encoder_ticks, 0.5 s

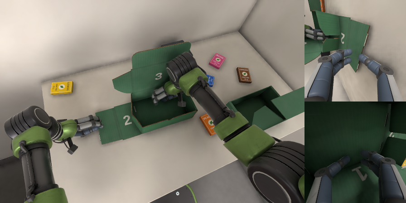R joints -14 12 76 -16 -84 -76, 545 -80 28, 9 43 -90, -8 90 43, 25, tips 0 -22 145, 12 21 147, -12 21 146. L joints 15 5 78 13 -83 -94, 496 192 25, 17 -78 -61, -12 59 -79, 15, tips 0 16 145, 12 -15 146, -12 -16 146. Torso joints 707. Base. Camera 245 84 636, 44 -19 -88, -28 -96 6
1893,2181,2913,1870,1087,1179,25,0,-22,145,12,21,147,-12,21,146,2214,2099,2937,2191,1102,977,15,0,16,145,12,-15,146,-12,-16,146,707,0,0,2048

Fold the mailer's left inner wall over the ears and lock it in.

1897,2181,2886,1880,1108,1180,55,0,-51,149,12,20,146,-12,21,147,2202,2095,2955,2197,1086,992,17,0,19,147,12,-16,146,-12,-15,146,705,0,0,2048
